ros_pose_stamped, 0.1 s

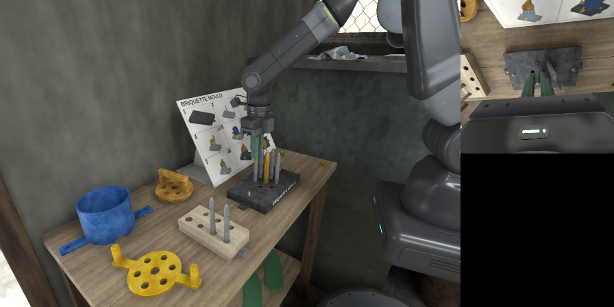R 516 -28 123, 0 0 -100, -26 -97 0, 11. Camera 332 614 418, 36 -84 -41, -92 -39 0
pose: {position: {x: 0.5163, y: -0.0275, z: 0.1232}, orientation: {x: 0.991, y: -0.131, z: 0.000, w: 0.001}}
gripper: {position: 0.0109}

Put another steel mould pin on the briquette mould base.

pose: {position: {x: 0.5163, y: -0.0272, z: 0.1174}, orientation: {x: 0.991, y: -0.131, z: 0.001, w: 0.001}}
gripper: {position: 0.0000}
